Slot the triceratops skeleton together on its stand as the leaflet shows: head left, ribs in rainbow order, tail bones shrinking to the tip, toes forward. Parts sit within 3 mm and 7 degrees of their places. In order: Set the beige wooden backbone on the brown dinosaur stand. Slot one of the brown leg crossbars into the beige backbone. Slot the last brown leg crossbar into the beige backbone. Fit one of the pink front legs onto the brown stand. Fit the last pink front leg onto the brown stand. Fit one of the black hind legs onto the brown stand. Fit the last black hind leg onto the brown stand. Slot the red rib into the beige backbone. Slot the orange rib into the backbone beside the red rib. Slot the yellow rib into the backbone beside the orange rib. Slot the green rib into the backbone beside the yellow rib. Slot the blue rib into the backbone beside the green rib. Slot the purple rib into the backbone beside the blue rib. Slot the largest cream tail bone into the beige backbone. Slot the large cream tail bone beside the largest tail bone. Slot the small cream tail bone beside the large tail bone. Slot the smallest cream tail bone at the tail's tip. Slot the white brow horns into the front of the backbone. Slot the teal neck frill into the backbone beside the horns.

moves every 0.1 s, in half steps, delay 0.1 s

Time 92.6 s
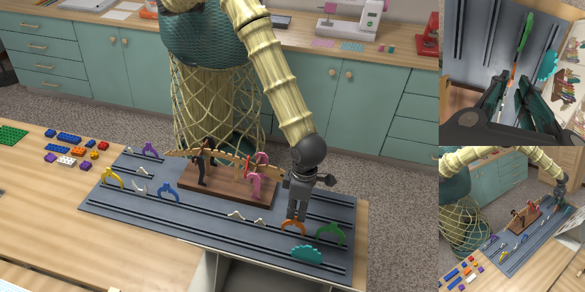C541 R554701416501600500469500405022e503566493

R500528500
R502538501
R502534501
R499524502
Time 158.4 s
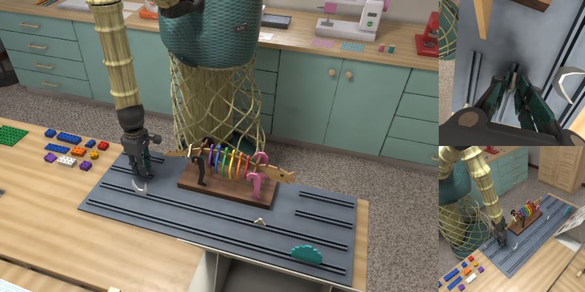C541 R432719479500600500469500405022e428543500

hold
R502500501
R499500502500502500478
hold
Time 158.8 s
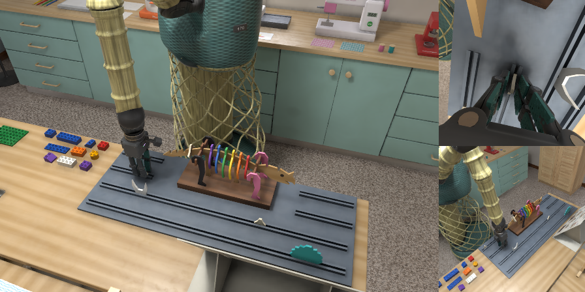C541 R432721479500600500469500405022e429545499

hold
hold
hold
hold
R502488501
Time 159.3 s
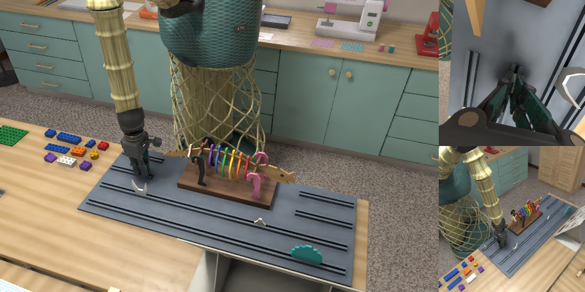C541 R431721479500600500469500405006e429545499

R502474501
R502460501500510500500
R503452503500520500500
R510452501500528500500
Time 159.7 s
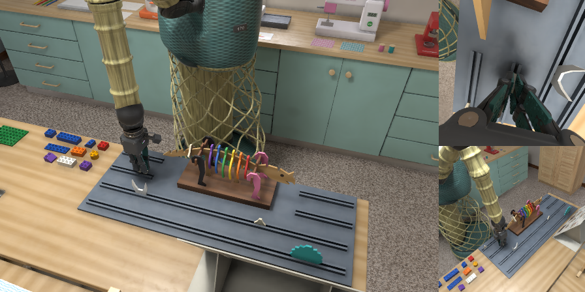C541 R431715479500600500464500407006e427538504

R515460501502534501500
R519466500502536501500
R525468500500536500500
R529470501500536500500
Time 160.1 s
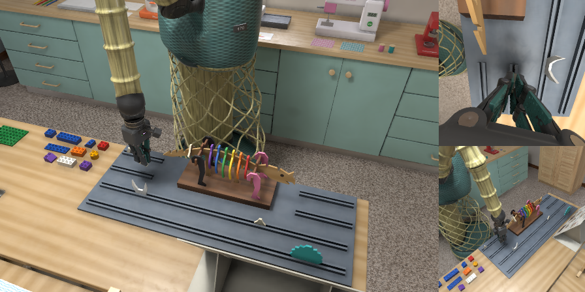C541 R434707479500600501445500417006e430533508

R531470502500536500500
R531474502500536500500
R534476501503536499500
R534476499503536499500
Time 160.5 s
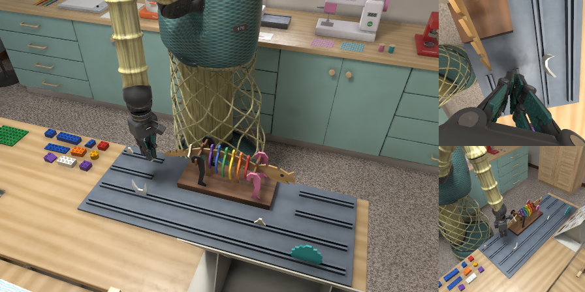C541 R441700480499600500422500438006e440526512

R534476501500536500500
R535478502500536500500
R535478502500534500500
R535478502501534498500
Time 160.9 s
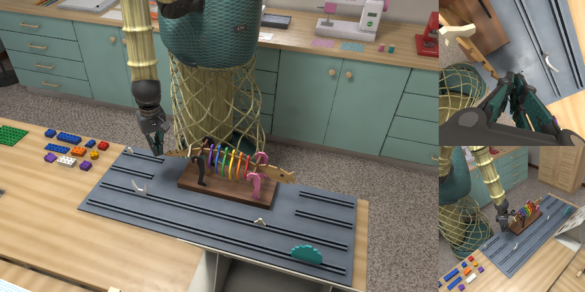C541 R449696480500600501408500461006e448522515

R536478500501536498500
R535480502500536500500
R535480502500536500500
R537480502501536498500
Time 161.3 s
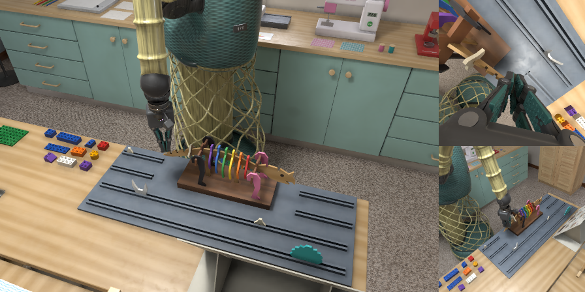C541 R455692480500600500401500484006e455520517

R536482500501536498500
R536484500500536500500
R538486500502534501500
R537494502500532500500
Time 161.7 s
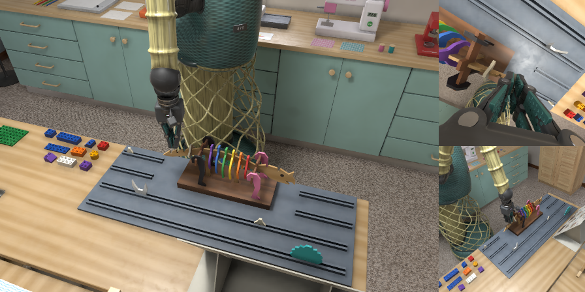C541 R464687479500600500401500515006e467517521

R533504503501528498500
R519510500501516498500
R507512498500508500500
R500510500
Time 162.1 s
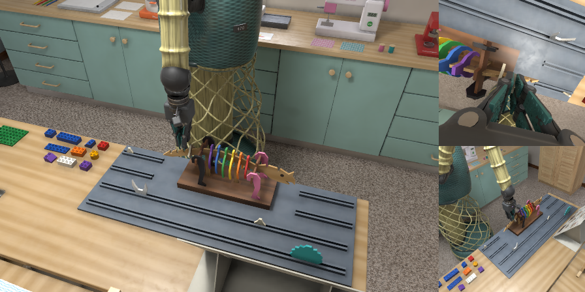C541 R470688480501600501405501530006e471517521

hold
hold
hold
hold
hold
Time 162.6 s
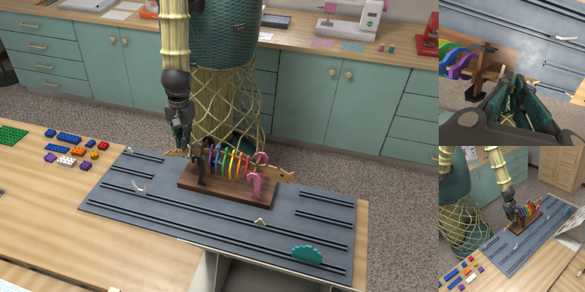C541 R470689480501600500405500532006e472518520

hold
R502502501
R502506501498500499500
R500510500
R500510500
R500510500
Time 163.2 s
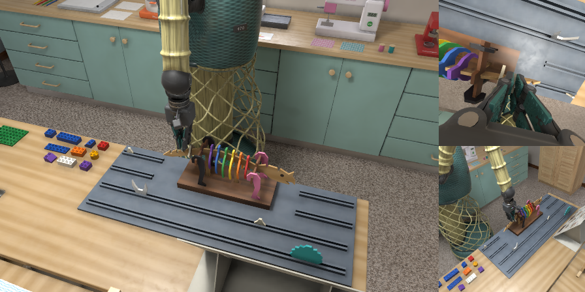C541 R470691480501600500405501532006e471520518

R502508501
R502508501
R500508500
R500510500
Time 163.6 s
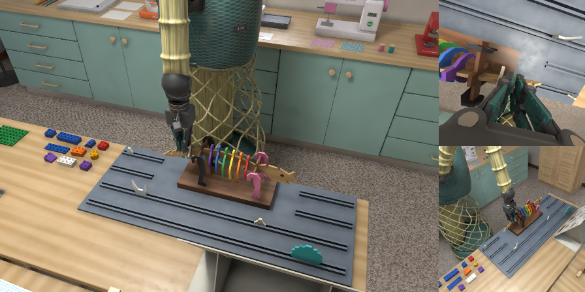C541 R470693480501600500405501532006e471521517

R502510501
R502510501
R500508500
R500508500
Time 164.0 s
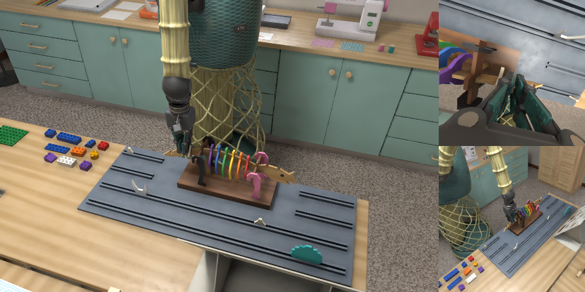C541 R470695480501600500405501532006e471523515

R500510500
hold
R502502501
hold
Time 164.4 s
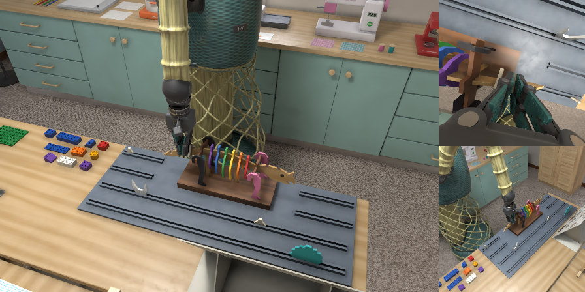C541 R470697479501600500405501532006e471524514

hold
hold
R500500500500500500510
R500500500500500500504
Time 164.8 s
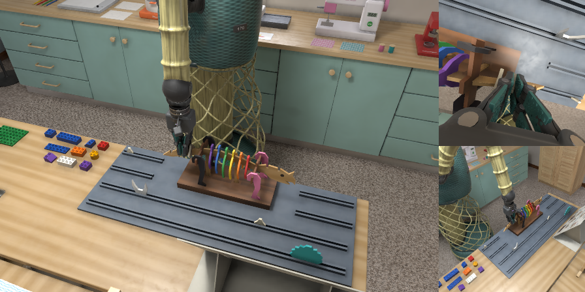C541 R470697479501600500405501532006e471524514

R499494502
R501482503
R501462503
R502438501500498500500
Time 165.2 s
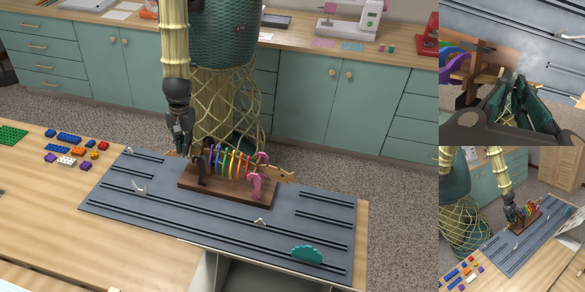C541 R470694480501600500405501532010e471523515

R504426499500490500500
R508424494500480500500
R518438483500472500500
R537462466500468500500
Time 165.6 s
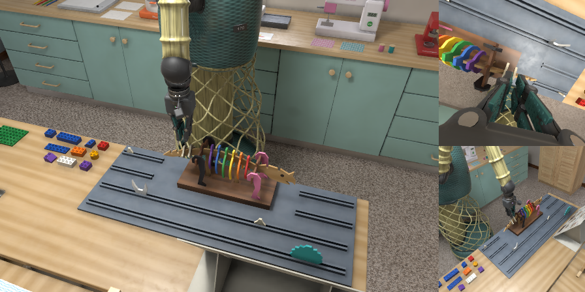C541 R472678478501600499402501519010e471511529

R550488454501466503500
R556506447501464503500
R559514446500462500500
R558518448498464499500
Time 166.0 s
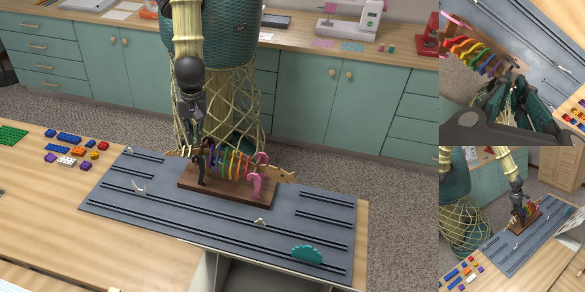C541 R482677469500600500400500495010e475513527

R555522449498464499500
R557524450498464499500
R557526450498464499512
R553526450498464499500
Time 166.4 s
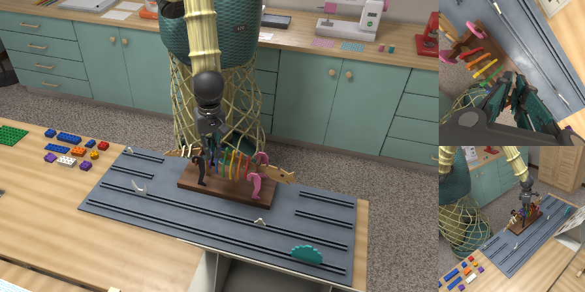C541 R496683456500600500406500465016e480522517

R553528450498464499500
R555530451501464498500
R555530449500464500500
R554530449498464499500
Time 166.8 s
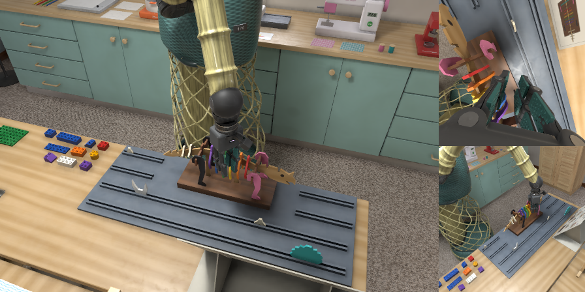C541 R507689445500600501419500441022e483532508

R555532451498464499500
R552534452498464499500
R552534452498464499500
R552536454499464497500
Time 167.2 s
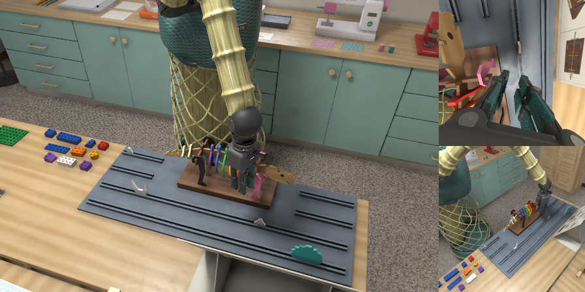C541 R519697434499600501438500421022e486544500

R549540455498464499500
R545546456498464499500
R539550467498468499500
R524554479498474499500
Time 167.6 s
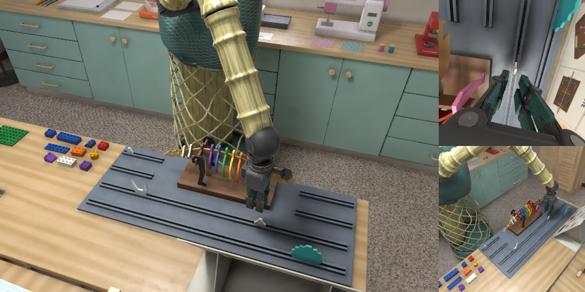C541 R529707425499600501461500408022e488558492

R511544491498482499500
R503528497499490497500
R502514501
hold
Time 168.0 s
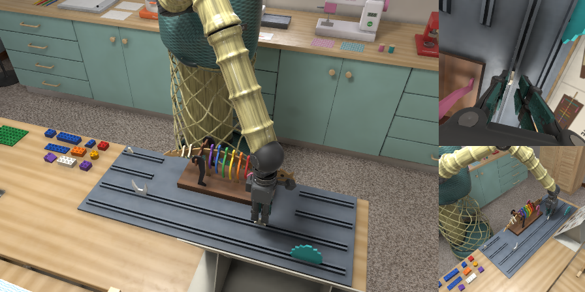C541 R530713424500600500470500405022e488563489

R499502502
R500500500
hold
hold
R502512501499500502500
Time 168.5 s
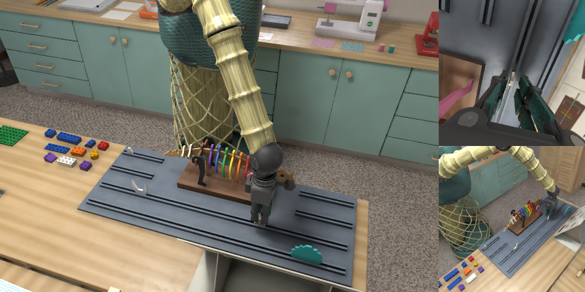C541 R530714424500600500470500405022e488564489

R501524503
R501532503
R500530500
R499522502
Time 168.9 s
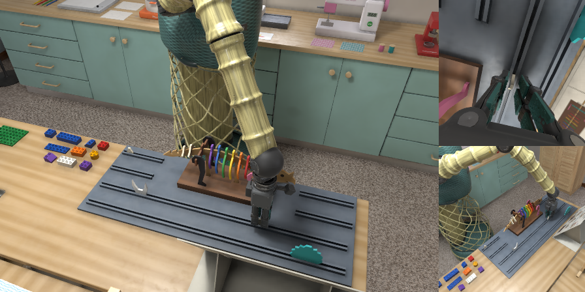C541 R531719424499600500470500405022e490567488

R500512500
hold
hold
R500500500500500500478
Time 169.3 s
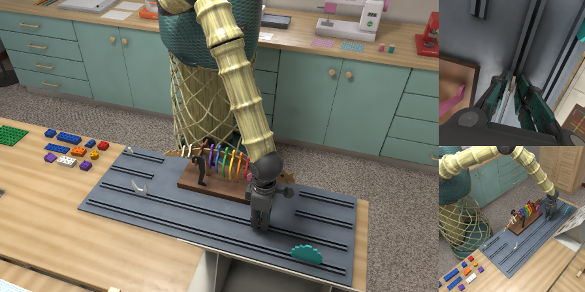C541 R530722424500600500470500405022e490570487

hold
hold
hold
hold
hold
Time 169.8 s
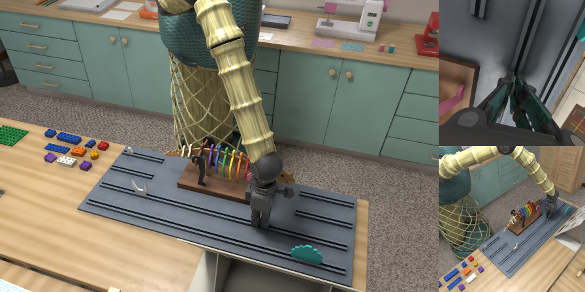C541 R530722424500600500470500405006e490570487

R500488500
R499472502500502500500
R496446505500510500500
R489426509500520500500
R473422523500528500500
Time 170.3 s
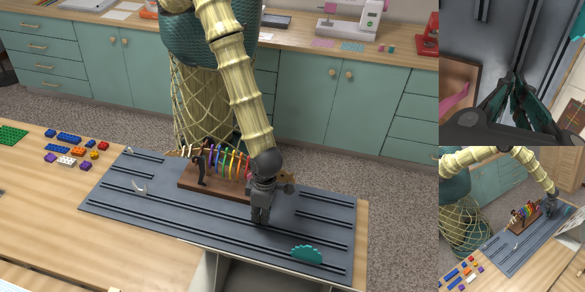C541 R530714424500600499465499406006e489561491

R457428538502534501500
R447436550502538501500
R442444552502538501500
R439450555501538503500
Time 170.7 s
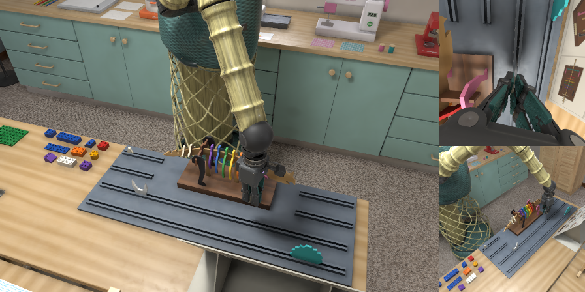C541 R520699433500600499442499419006e485544500

R439454555501538503500
R436456556502538501500
R434458558502538501500
R433460560504538501500
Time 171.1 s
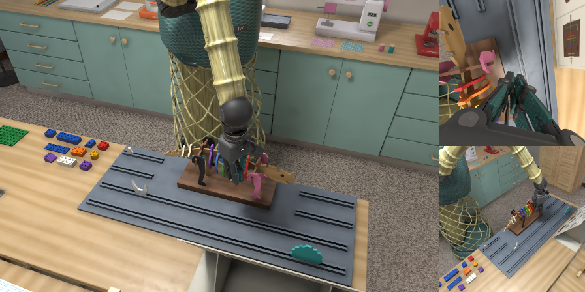C541 R507689445500600499421499439006e481530510

R436462558502538501500
R436462558501538503500
R433464560501538503500
R433466560502538501500
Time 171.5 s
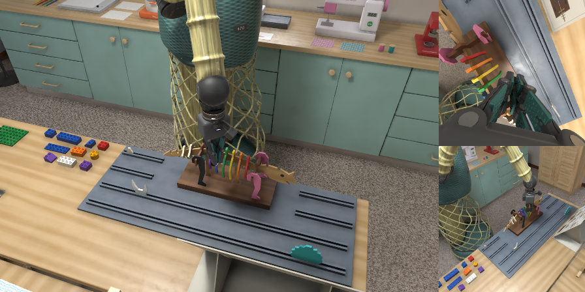C541 R492681457499600500407499464006e477519520

R431470559502538501500
R429474560502536501500
R431480561502536501500
R433496560502536501500
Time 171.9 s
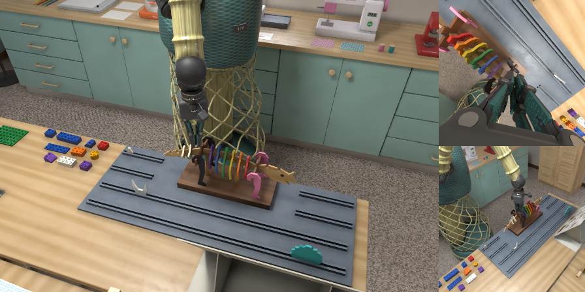C541 R477674470500600500400500491006e470511530

R437514555501536503500
R453542539501536503500
R473564524502534501500
R485572512502528501500
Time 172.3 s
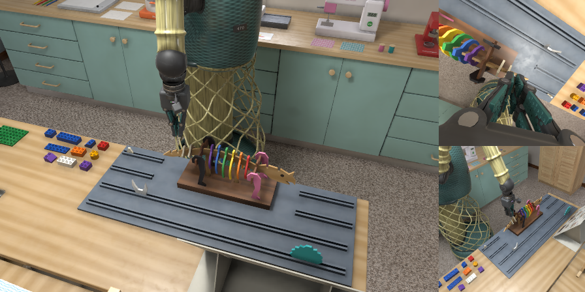C541 R466678480499600500401499515006e468511529

R494562504500520500500
R499540502500512500500
R502522501
R502510501499502502500
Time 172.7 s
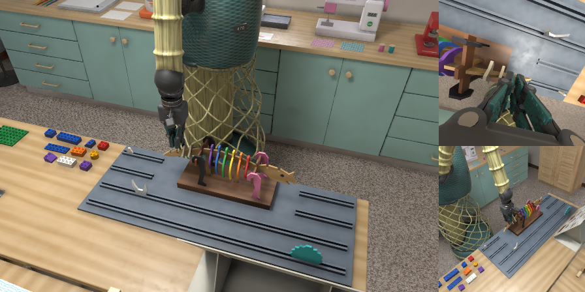C541 R464691482499600502405499531006e468520518

hold
R500500500498500499500
hold
hold
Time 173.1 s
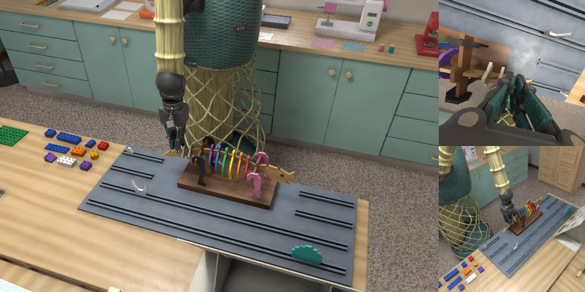C541 R464692482499600501405499531006e469520518

hold
hold
hold
hold
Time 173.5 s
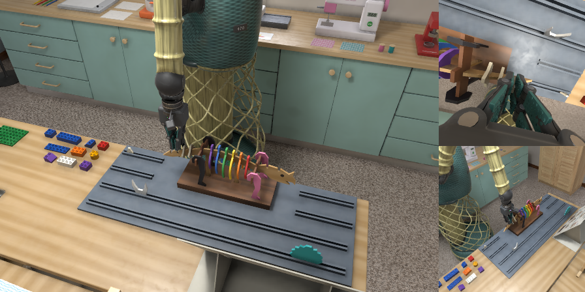C541 R464692482499600501405499531006e468520518

R501504498
R503508499499500502500
R503510499
R502508501
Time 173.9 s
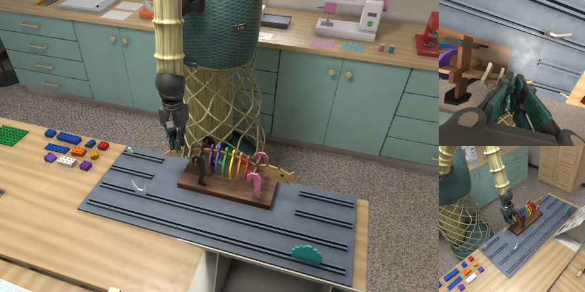C541 R464694481498600500405498531006e470521517

R500508500
R499510502
R500510500
R502510501
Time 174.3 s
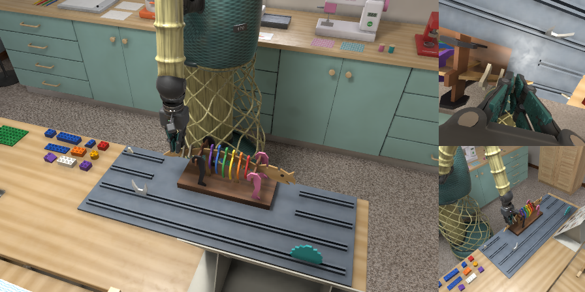C541 R464695481498600500405498531006e469522515

R502508501
R500508500
R500508500
R500510500
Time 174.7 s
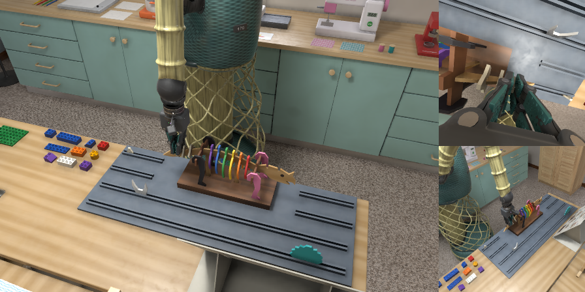C541 R464697481498600500405498531006e469524514

R502512501
R502510501
R500498500
hold
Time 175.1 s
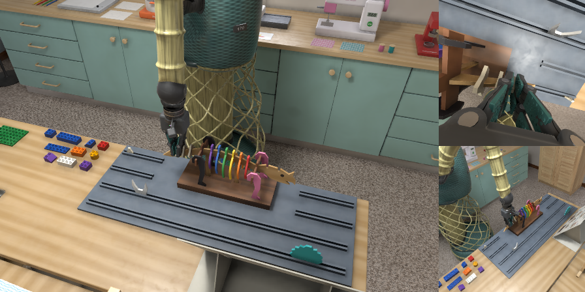C541 R464700481498600500405498531006e469525512

hold
hold
hold
hold
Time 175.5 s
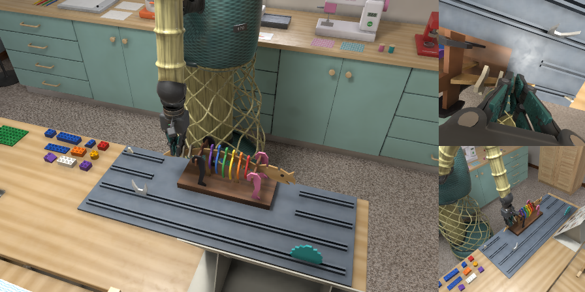C541 R464699481498600500405498531006e469525512

hold
R502500501
hold
R502502501
R501504503
hold
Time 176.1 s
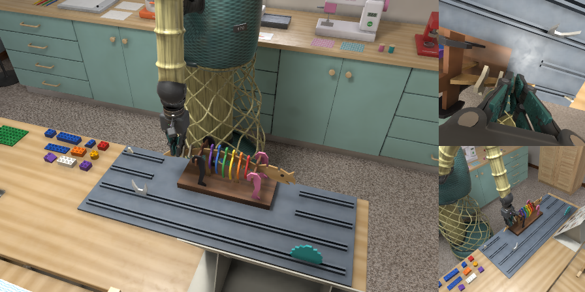C541 R464699481498600500405498531006e469525512

R500502500
hold
hold
R502498501499502502510
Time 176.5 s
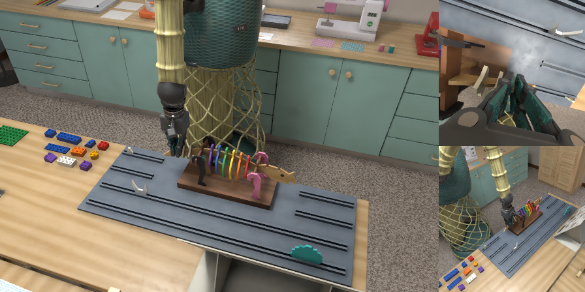C541 R464700481498600500405498531006e469526512

R502498501499502502504
hold
R500490500
R498480499
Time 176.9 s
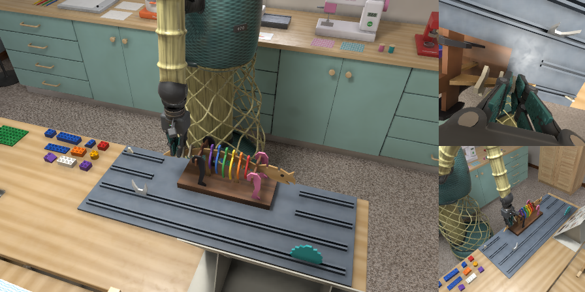C541 R464699481497600500405498532010e470525513

R500460500
R501444503502498501500
R494446504500490500500
R482462509500482500500
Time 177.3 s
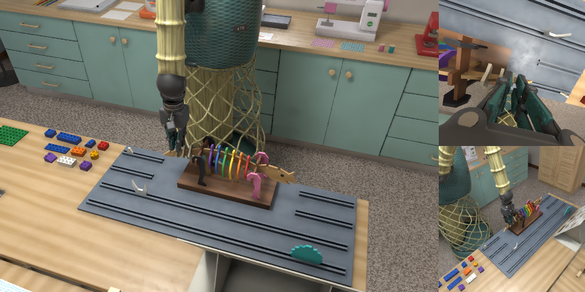C541 R464690481497600500405497531010e470517521

R470484515500476500500
R461500521500468500500
R459510522500464500500
R459514522500464500500
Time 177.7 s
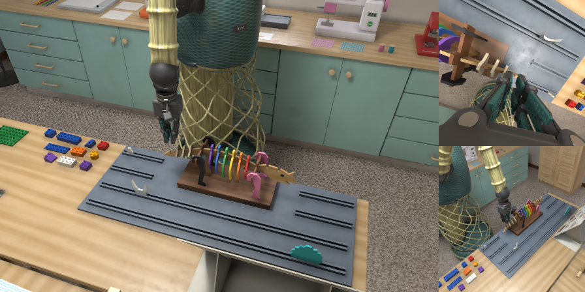C541 R457687485498600500401498510010e460515522

R461516522500464500500
R459516522500464500500
R459518522500464500500
R461518522500464500512
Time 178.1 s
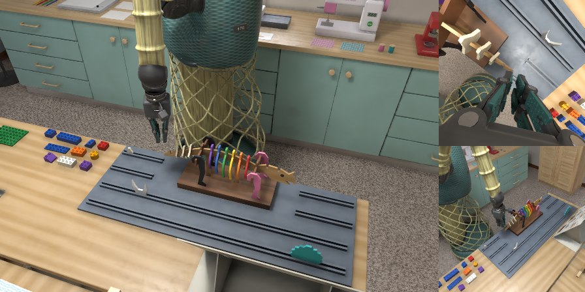C541 R449690489499600499401499487010e452516521

R461518522499464502500
R459518520499464502500
R459518522500466500500
R461518522500466500500
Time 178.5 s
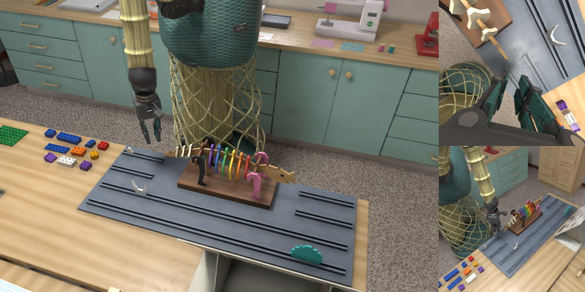C541 R439695494499600499410499457022e439520519

R461520522500464500500
R461520521499464502500
R461520521499464502500
R461520521500464500500
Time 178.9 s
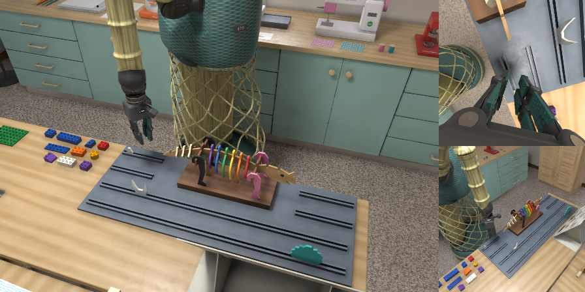C541 R431699499499600499424499434022e431523517

R461522521500464500500
R461524521500464500500
R463524521500464500500
R464526519499464502500
